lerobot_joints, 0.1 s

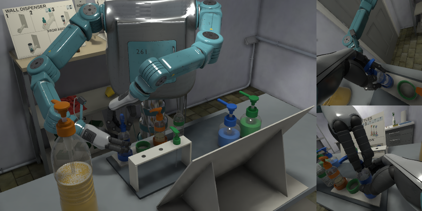R joints 61 39 -65 68 129 -52 -14, 538 -116 78, -41 73 -55, 87 50 1, 35, tips 16 20 125, 24 69 125, 7 70 124. L joints 89 -6 -81 44 106 -67 -53, 534 -112 136, -1 0 -100, 11 99 0, 13, tips 16 -32 124, 25 -61 125, 5 -59 125. Torso joints 312. Base. Camera 1445 -40 707, -88 4 -48, 6 100 -2
{"right_j1.pos": 60.5, "right_j2.pos": 38.7, "right_j3.pos": -64.7, "right_j4.pos": 67.8, "right_j5.pos": 128.9, "right_j6.pos": -52.1, "right_j7.pos": -13.9, "right_grip.pos": 36, "right_thumb_x.pos": 15.6, "right_thumb_y.pos": 20.0, "right_thumb_z.pos": 124.7, "right_index_x.pos": 24.1, "right_index_y.pos": 69.4, "right_index_z.pos": 124.9, "right_middle_x.pos": 7.2, "right_middle_y.pos": 69.6, "right_middle_z.pos": 124.4, "left_j1.pos": 88.7, "left_j2.pos": -5.7, "left_j3.pos": -80.6, "left_j4.pos": 44.2, "left_j5.pos": 106.0, "left_j6.pos": -67.0, "left_j7.pos": -53.1, "left_grip.pos": 14, "left_thumb_x.pos": 16.2, "left_thumb_y.pos": -32.0, "left_thumb_z.pos": 124.0, "left_index_x.pos": 24.9, "left_index_y.pos": -61.4, "left_index_z.pos": 125.0, "left_middle_x.pos": 5.3, "left_middle_y.pos": -59.0, "left_middle_z.pos": 125.0, "t1.pos": 311.6, "forward.pos": 0.0, "left.pos": 0.0, "turn_left.pos": 0.0}

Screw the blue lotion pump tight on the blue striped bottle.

{"right_j1.pos": 60.6, "right_j2.pos": 38.6, "right_j3.pos": -64.7, "right_j4.pos": 67.8, "right_j5.pos": 128.9, "right_j6.pos": -52.2, "right_j7.pos": -13.9, "right_grip.pos": 38, "right_thumb_x.pos": 15.1, "right_thumb_y.pos": 18.6, "right_thumb_z.pos": 124.7, "right_index_x.pos": 24.1, "right_index_y.pos": 71.4, "right_index_z.pos": 124.8, "right_middle_x.pos": 7.2, "right_middle_y.pos": 71.5, "right_middle_z.pos": 124.4, "left_j1.pos": 89.1, "left_j2.pos": -2.1, "left_j3.pos": -82.6, "left_j4.pos": 52.3, "left_j5.pos": 102.3, "left_j6.pos": -61.7, "left_j7.pos": -40.7, "left_grip.pos": 0, "left_thumb_x.pos": 18.4, "left_thumb_y.pos": -59.9, "left_thumb_z.pos": 112.5, "left_index_x.pos": 21.6, "left_index_y.pos": -46.4, "left_index_z.pos": 119.3, "left_middle_x.pos": 5.2, "left_middle_y.pos": -45.9, "left_middle_z.pos": 118.8, "t1.pos": 311.6, "forward.pos": 0.0, "left.pos": 0.0, "turn_left.pos": 0.0}
